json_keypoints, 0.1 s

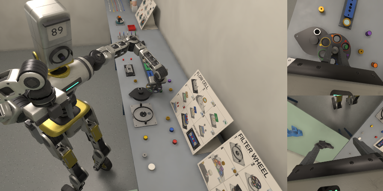R 327 -236 1313, 0 0 -100, 0 100 0, 110. L 274 514 947, -37 34 -86, 67 74 0, 21. Base. Camera 769 -427 1833, -38 62 -68, 84 55 3
{"right": {"points": [327.0, -236.0, 1432.9, 327.0, -300.9, 1312.9, 326.9, -170.9, 1313.0]}, "left": {"points": [318.4, 473.2, 1050.9, 287.4, 528.9, 947.1, 259.9, 498.5, 947.1]}, "base": [0.0, 0.0, 0.000]}

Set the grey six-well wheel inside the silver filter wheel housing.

{"right": {"points": [327.2, -236.3, 1432.8, 327.1, -301.1, 1312.7, 327.1, -171.1, 1312.9]}, "left": {"points": [333.8, 427.2, 1050.9, 290.4, 470.3, 947.1, 278.7, 453.6, 947.1]}, "base": [0.0, 0.1, 0.000]}
